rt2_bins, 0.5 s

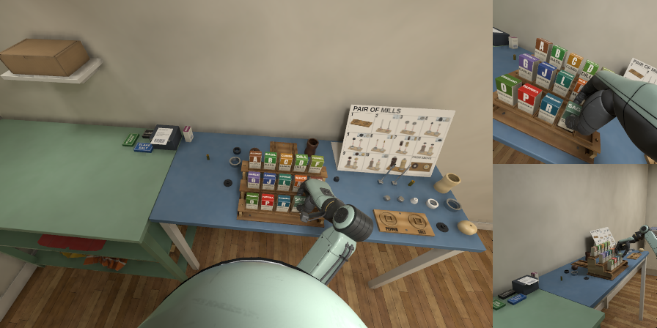R 513 -155 127, 19 26 -95, 98 -2 19, 13, tips 20 33 148, 21 77 149, 9 55 76, -14 52 68. Base. Head 5 50. Camera 107 6 808, 64 5 -77, 8 -100 0

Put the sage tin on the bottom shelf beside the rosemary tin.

0 128 128 122 128 128 128 255 128 130 127 128 126 128 128 128 128 128 128 128 128 128 128 128 128
